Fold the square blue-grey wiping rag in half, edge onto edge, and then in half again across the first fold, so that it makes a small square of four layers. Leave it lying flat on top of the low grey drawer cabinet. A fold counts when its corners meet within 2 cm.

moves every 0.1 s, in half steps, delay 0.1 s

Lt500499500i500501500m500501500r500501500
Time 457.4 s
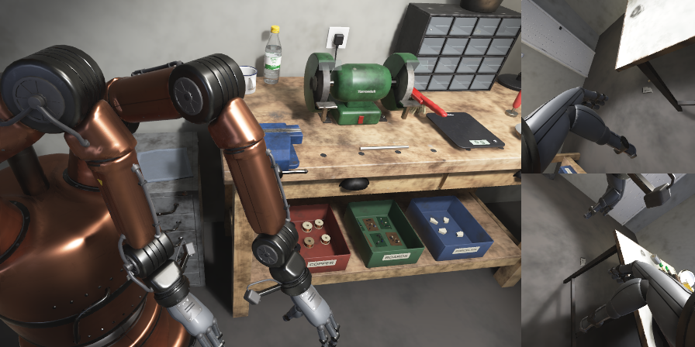C539 R480672334500600500579500439081t513490603i518589604m503590605r489590602e436553357 L533672336500600500420500560081t513510603i518411604m503411605r489410602e482562381

L507488513498500497500t500489501i500512501m500512500r500512500
L516470533495500493500i500514501r500512500
L527448559492500489500t500486500i500513500m500512500r500512500
L537428579488500484500t500488500i500511500m500512500r500512500
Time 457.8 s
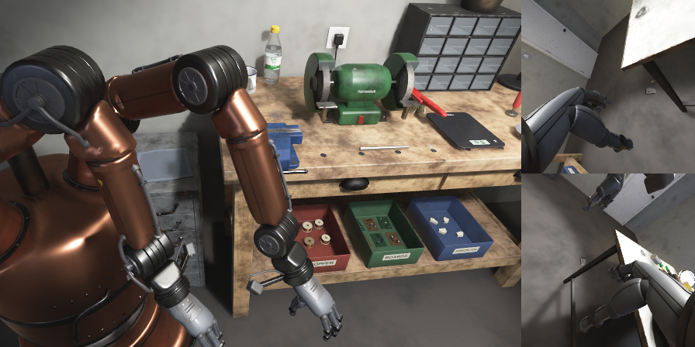C539 R480672334500600500579500439081t513490603i518589604m503590605r489590602e436553357 L535669339503600499420503560069t513502604i518421605m503420605r489419602e483559384

L543416592484500482500t500487500i500511500m500512500r500512500
L546414595483500480500t500493500i500505500m500510500r500510500
L545414598485500479500t500495500i500504500m500505500r500505500
L543416597486500480500t500498500m500501500
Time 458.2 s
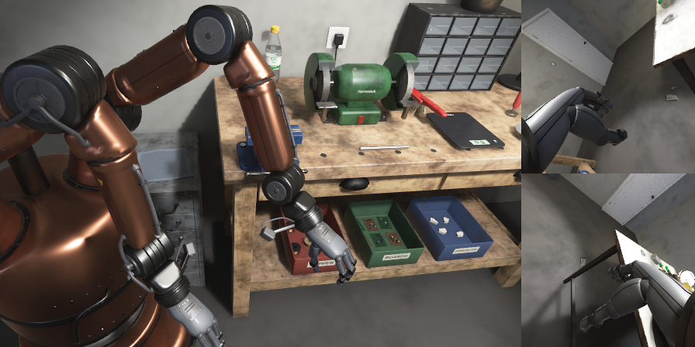C539 R480672334500600500579500439081t513490603i518589604m503590605r489590602e436553357 L544652358516598488422520559042t513488604i518434605m503433605r490433602e485549408

L539416600486500480500t500494500i500505500m500501500r500501500
L539418603484500482500t500499500i500501500m500502500
L536418605484500482500t500494499i500504499m500503499
L532420607486500480500t500501500i500499500m500501500
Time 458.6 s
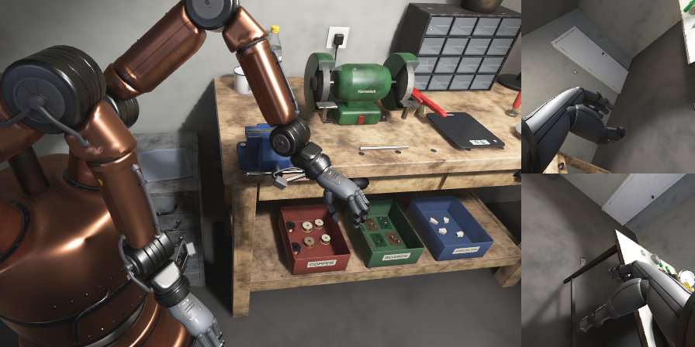C539 R480672334500600500580500439081t513490603i518589604m503590605r489590602e436553357 L553634379530593478426538556035t513484604i518437605m503436605r490435602e480543432

L526424609486500480500m500499500
L520428611486502480500
L513432614487502482500
L502438619488500484500
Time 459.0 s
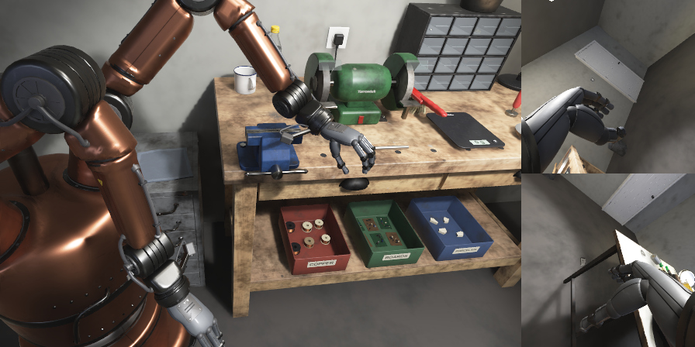C539 R480672334500600500579500439081t513490603i518589604m503590605r489590602e436553357 L560615405545583467434555551036t513485604i518436605m503436605r490435602e471539446

L487448623487500485500
L471458624488500487500
L454472624493500490500
L440484619494500492500
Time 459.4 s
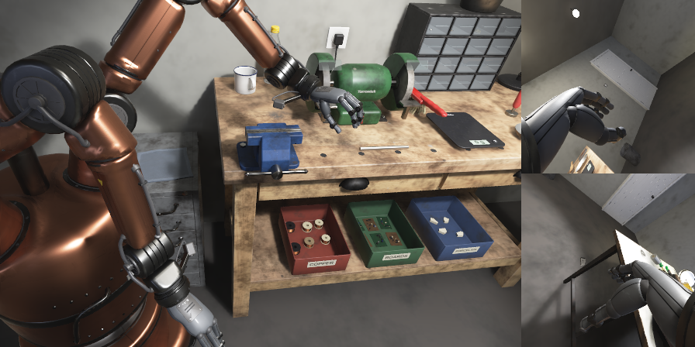C539 R480672334500600500579500439081t513490603i518589604m503590605r489590602e436553357 L556604432553575460440566545036t513485604i518436605m503436605r490435602e463536453

L428496613
L421506606498500497500
L412514600
L404522593501500502500
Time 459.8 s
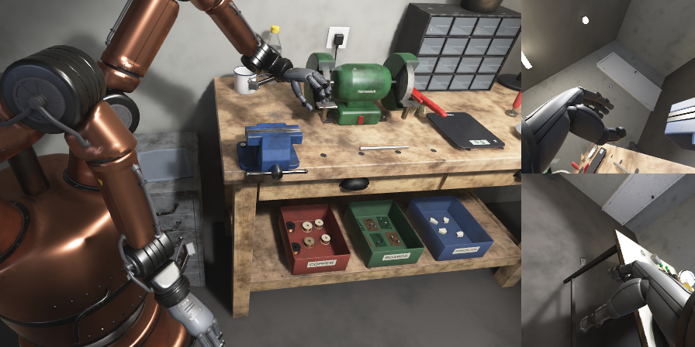C539 R480672334500600500579500439081t513490603i518589604m503590605r489590602e436553357 L540603456556572459442569544036t513485604i518436605m503436605r490435602e458535457

L401530585502496503500
L398534580503490505500
L394538576505480507500
L392542570503472508500
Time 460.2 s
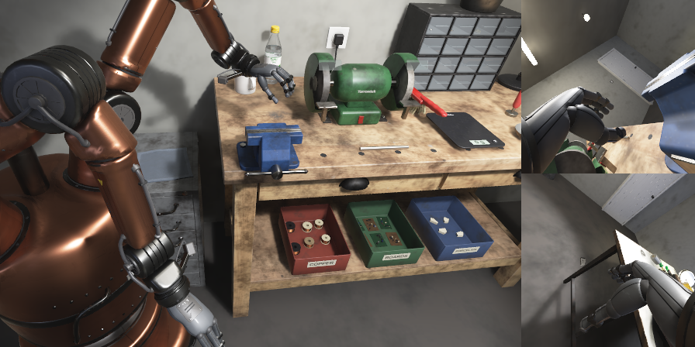C539 R480672334500600500579500439081t513490603i518589604m503590605r489590602e436553357 L518610474556574463438567541036t513485604i518436605m503436605r490435602e454536462

L390544563504466509500
L390546559505462511500
L389550555504460512500
L388552550503458515500
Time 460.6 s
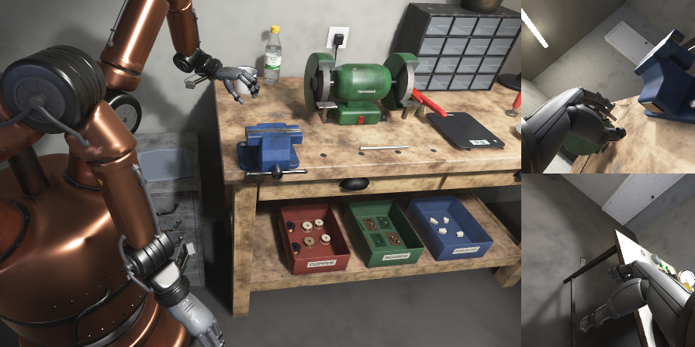C539 R480672334500600500579500439081t513490603i518589604m503590605r489590602e436553357 L494620488558579481425561525036t513485604i518436605m503436605r490435602e449536465

L388554546503454518500
L387554541501450519500
L386554540500448520500
L386554537497446524500
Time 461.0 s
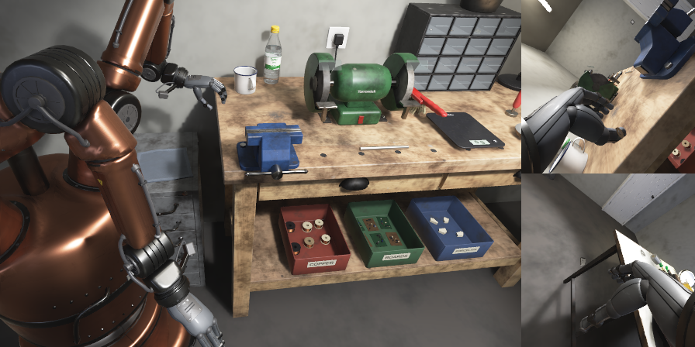C539 R480672334500600500579500439081t513490603i518589604m503590605r489590602e436553357 L473630498552585499415552501036t513485604i518436605m503436605r490435602e445538471

L388550536496444525500
L391546536493442525500
L395542536489442525500e480510517
L398540533486442525500
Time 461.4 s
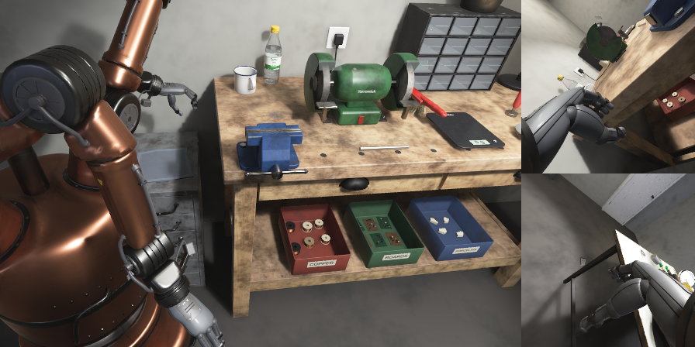C539 R480672334500600500579500439081t513490603i518589604m503590605r489590602e436553357 L445643507531594515416534458036t513485604i518436605m503436605r490435602e442542476

L401534534483444522500
L404532534481444521500
L412530531481446518500
L425524526482454516500e514520512
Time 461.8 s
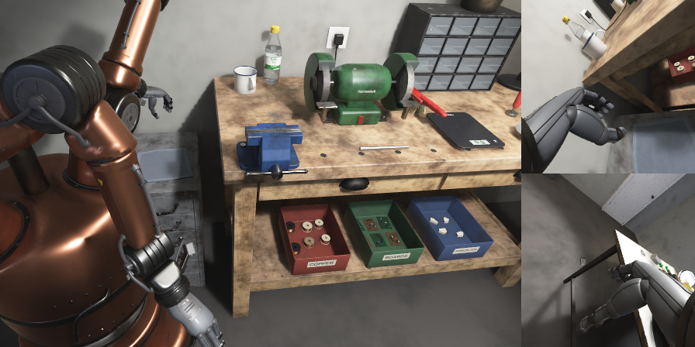C539 R480672334500600500579500439081t513490603i518589604m503590605r489590602e436553357 L423651514509599510438514423036t513485604i518436605m503436605r490435602e439544479

L440518523484464512500
L455514520489472508500
L469510512493482505500
hold
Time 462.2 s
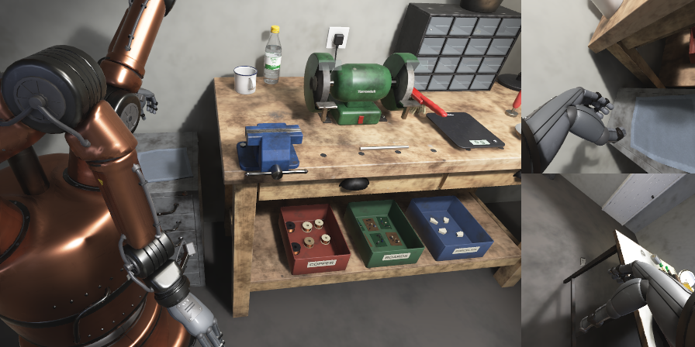C539 R480672334500600500579500439081t513490603i518589604m503590605r489590602e436553357 L411655518500600501459501409036t513485604i518436605m503436605r490435602e440548482

hold
L502498499500500500500
hold
L498504501500498500500
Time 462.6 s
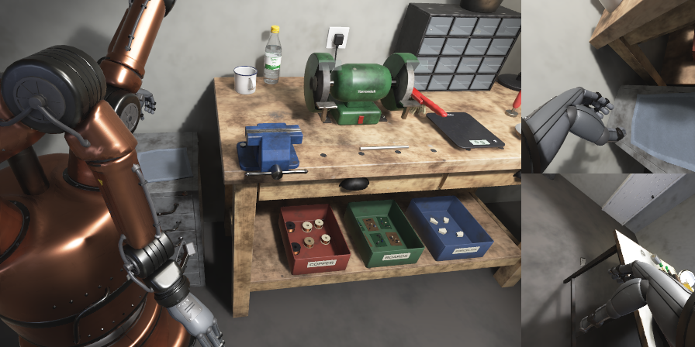C539 R480672334500600500579500439081t513490603i518589604m503590605r489590602e436553357 L410655519500600500460500408036t513485604i518436605m503436605r490435602e440548482

L501526512497488500500
L503550525497478500500
L504574537497468500500
L504588544496460501500
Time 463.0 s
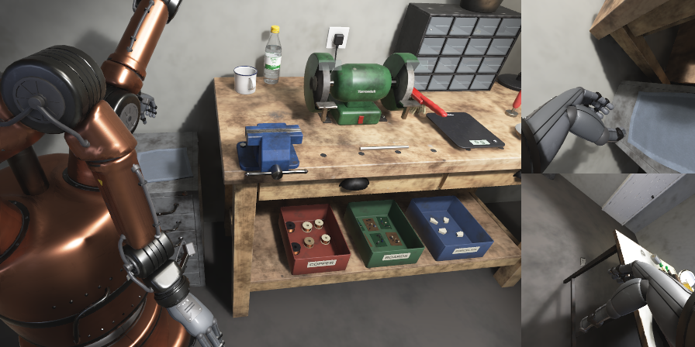C539 R480672334500600500579500439081t513490603i518589604m503590605r489590602e436553357 L410662522500600499471499404036t513485604i518436605m503436605r490435602e442553485

L504594546496458501500
L504592546496458501500
L504592546497458502500
L504594546498458501500
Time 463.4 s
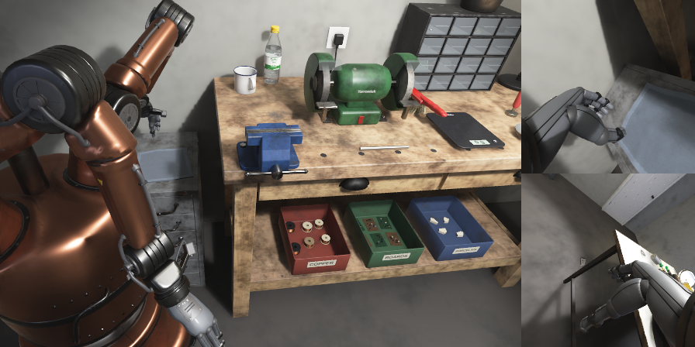C539 R480672334500600500580500439081t513490603i518589604m503590605r489590602e436553357 L411680531501600495498495400036t513485604i518436605m503436605r490435602e446570492

L503596545497462500500
L503592539497468500500
L502578530498482501500
L502560520
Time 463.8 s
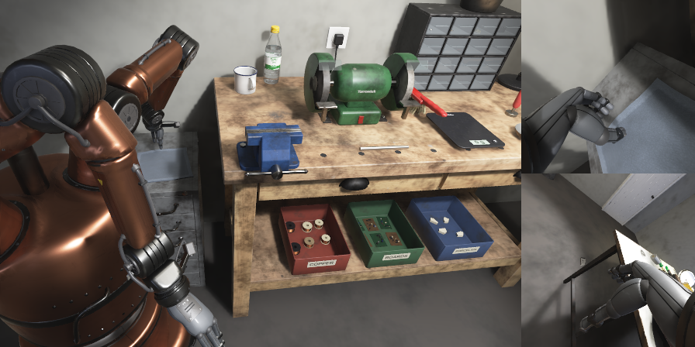C539 R480672334500600500580500439081t513490603i518589604m503590605r489590602e436553357 L411701540502600493526493404036t513485604i518436605m503436605r490435602e447588497

L501538512
L499522506
hold
Li500497500
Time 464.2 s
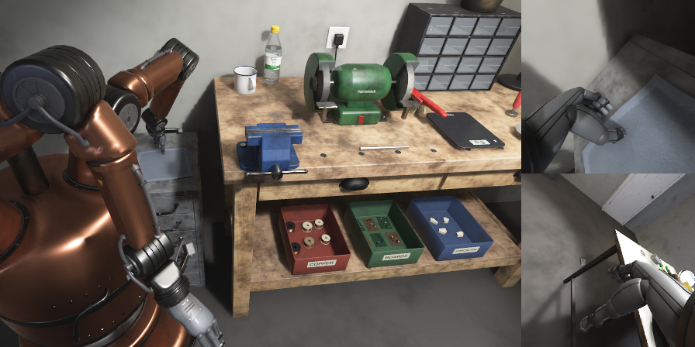C539 R480672334500600500579500439081t513490603i518589604m503590605r489590602e436553357 L412710544502600494528493404035t513485604i518438605m504437605r490435602e446597497

hold
L500508497i500496501
Lt500495500i500502501m500504501r500505500
Li500503501
L500508497t500495500i500504500r500505500
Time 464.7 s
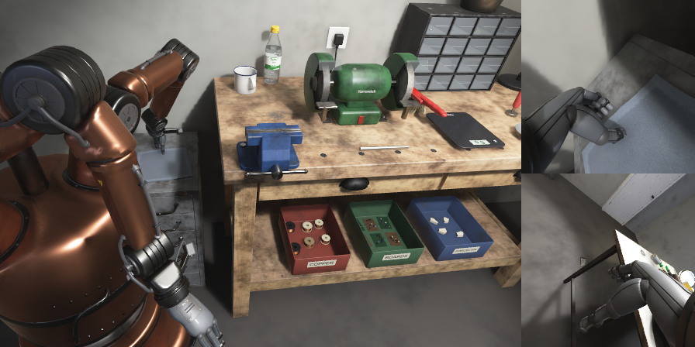C539 R480672334500600501579500439081t513490603i518589604m503590605r489590602e436553357 L412710544502600494528494404034t513485604i518439605m504437605r490436602e447597497

Lt500495500i500505500m500505500r500505500
Lm500505500r500505500
Lt500495500i500505500m500505500r500505500
Lt500495500i500506500m500505500r500505500
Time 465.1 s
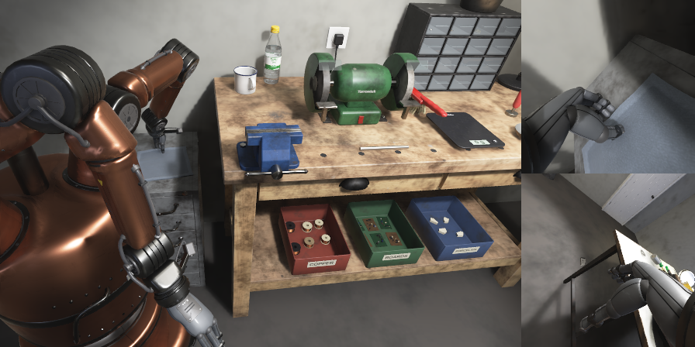C539 R480672334500600500580500439081t513490603i518589604m503590605r489590602e436553357 L411710544502600494528494404025t513480605i518441605m504443605r490443602e447597497

Lt500495500m500505500r500505500
Lt500495500i500507500m500505500r500506500
Lt500495500i500508500m500505500r500506500
Lt500494500i500508499m500505500r500506500
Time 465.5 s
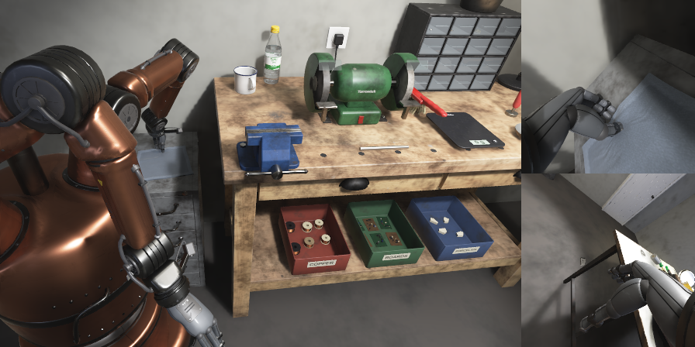C539 R480672334500600500580500439081t513490603i518589604m503590605r489590602e436553357 L411710544502600495528494404018t513476605i518443606m504448605r490448602e446597497

Lt500494500i500510499m500506500r500506500
Lt500494500i500509499m500506500r500506500
Lt500493499i500507499m500506499r500506500
Lt500498499i500507499m500507499r500506499
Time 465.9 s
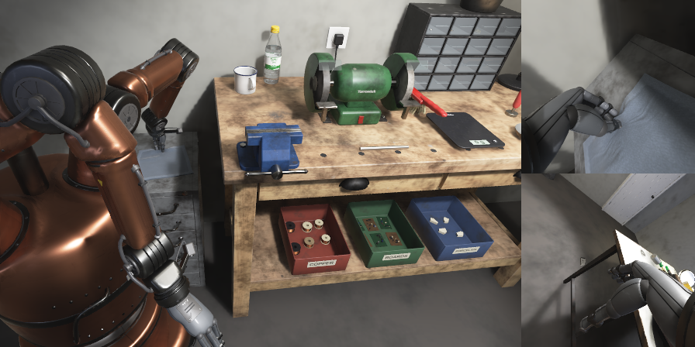C539 R480672334500600500579500439081t513490603i518589604m503590605r489590602e436553357 L412710544502600494528494404006t513471605i518452606m503453606r489456603e446597497

Li500507499m500502499
Li500507498
Lt499495499i499503499m500503499
L502508496500500500500t500490498i499504499m500504499
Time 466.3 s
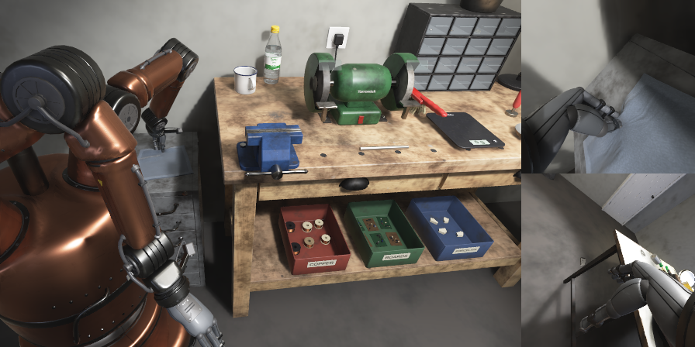C539 R480672334500600500579500439081t513490603i518589604m503590605r489590602e436553357 L411710544502600494528493404002t513471605i518457606m503456606r489462602e446597497

Lt500487496i499505498m500505498
hold
Lt500488496m501505498
hold
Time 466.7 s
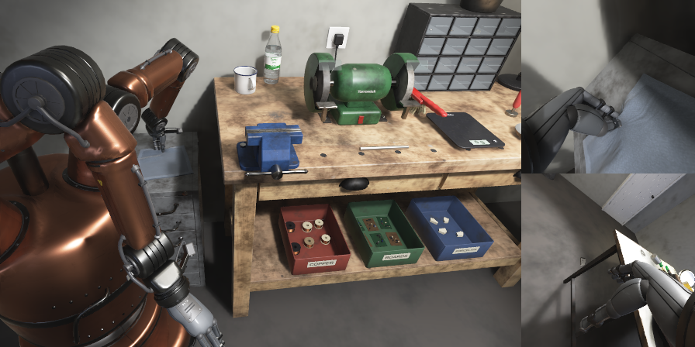C539 R480672334500600500579500439081t513490603i518589604m503590605r489590602e436553357 L412710544502600494529493404001t513470605i518456606m503457606r489462602e446597497

hold
L504478482501504502500
L509450464503506500500
L512442445504506499500
L515452428503506500500e547462476
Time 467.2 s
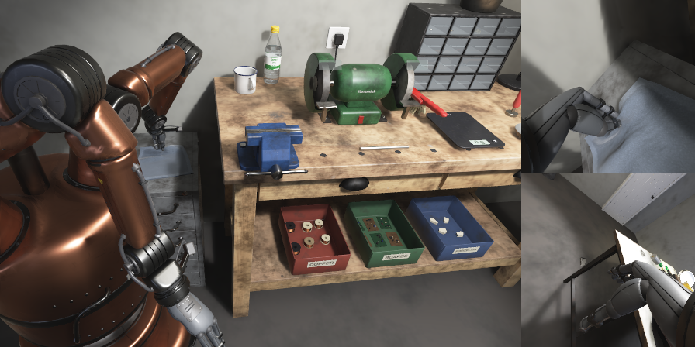C539 R480672334500600500579500439081t513490603i518589604m503590605r489590602e436553357 L413703539502600495526495404000t513470605i518456606m503457606r489462602e449592496

L518472416504506502500e555482473
L521492406504506502500
L519512410503506500500
L516526420503506500500
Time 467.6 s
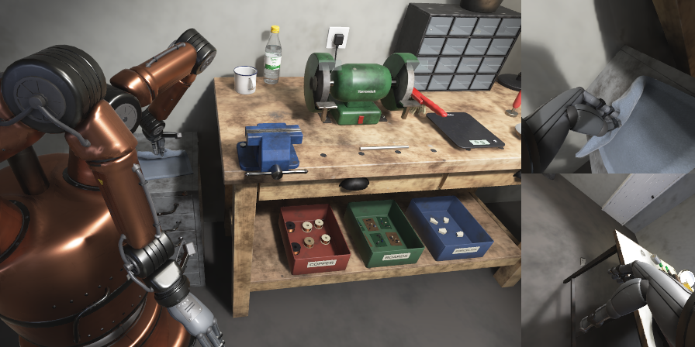C539 R480672334500600500580500439081t513490603i518589604m503590605r489590602e436553357 L417699520501600498522498402000t514470605i518456606m503457606r489462602e460588491

L513534439503506500500
L508536460503506500500
L502524479
hold
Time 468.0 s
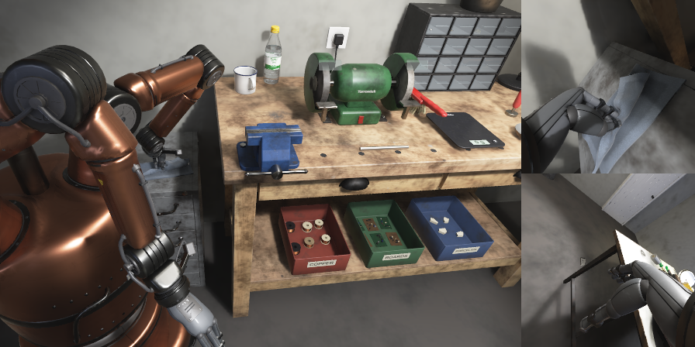C539 R480672334500600500579500439081t513490603i518589604m503590605r489590602e436553357 L419706509500600500518500402000t514470605i518456606m503457606r489462602e465597488

L500500500
hold
L500500500500504500500
L500498500500518500500
L500496500500536500500
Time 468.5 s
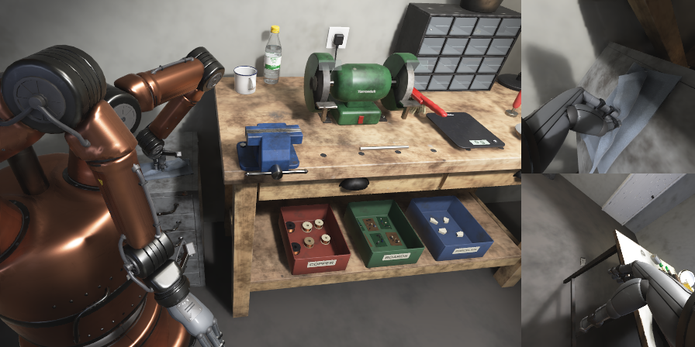C539 R480672334500600500579500439081t513490603i518589604m503590605r489590602e436553357 L420706509500600500515500401000t514470605i518456606m503457606r489462602e465599488

L500494500500550500500
L498494501500554500500
L498496501500542500500
L500496500500528500500
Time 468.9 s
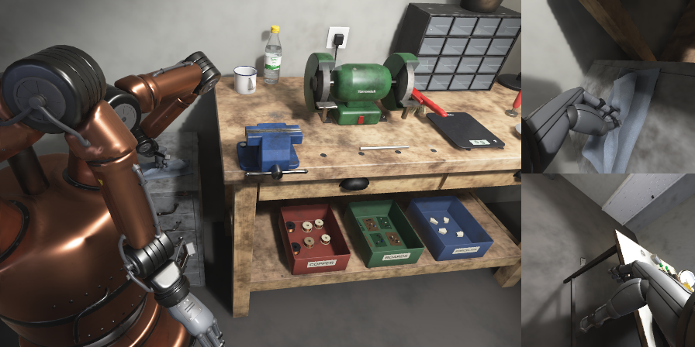C539 R480672334500600500579500439081t513490603i518589604m503590605r489590602e436553357 L419705509500600500480500402000t514469605i518456606m503458606r489462602e463603490

L500498500500514500500
hold
hold
hold
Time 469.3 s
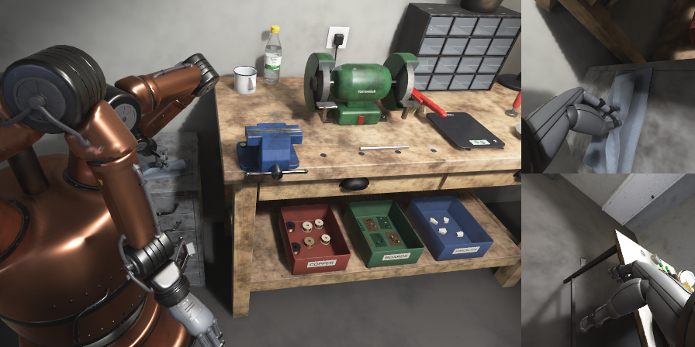C539 R480672334500600500579500439081t513490603i518589604m503590605r489590602e436553357 L420705509500600500471500404000t514469605i518456606m503458606r489462602e462604490

hold
hold
hold
hold
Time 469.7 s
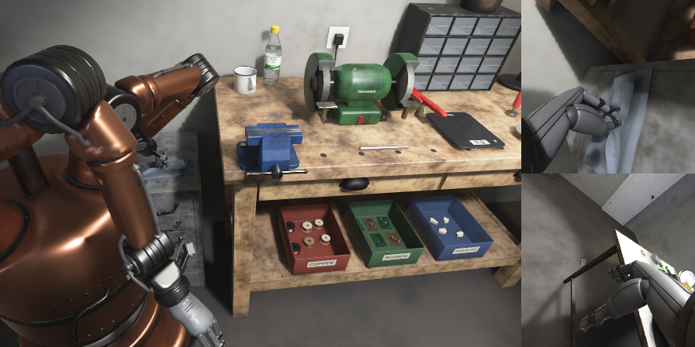C539 R480672334500600500579500439081t513490603i518589604m503590605r489590602e436553357 L419705509500600500471500404000t514469605i518456606m503458606r489462602e462604490

hold
Lr500499500
L500498497t499495498i499501499m500497499r499493501
L501498494t498505499i500491500m500489500r499486501
L501496492t498511500i500486500m500482501r499481500
L502494489t498513500i500484500m500485500r500485500
